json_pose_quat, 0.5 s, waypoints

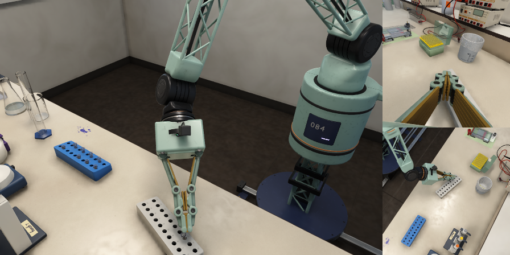R 905 -129 977, 61 55 -58, 67 -74 0, 0. Camera 1232 118 1537, -66 -47 -58, -58 81 0
{"arm": {"position": [0.905, -0.129, 0.977], "rotation": [0.164, -0.829, -0.319, -0.430], "gripper": 0.000}}

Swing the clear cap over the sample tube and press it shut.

{"arm": {"position": [0.905, -0.129, 0.963]}}
